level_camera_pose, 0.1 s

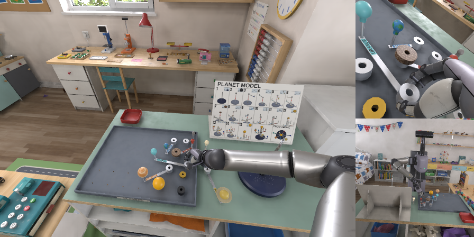R 44 602 388, -37 93 -6, -15 0 99, 22, tips 13 22 104, 21 56 105, 5 57 105, -9 36 46. Base. Head -8 41. Camera 1438, 0 66 76, 100 0 0
R511651347463593494485500599022t500500500i500500500m500500500r500500500 B500500500 E500500

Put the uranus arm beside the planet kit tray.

R511654347463593494485500599007t502523492i498488496m500490496
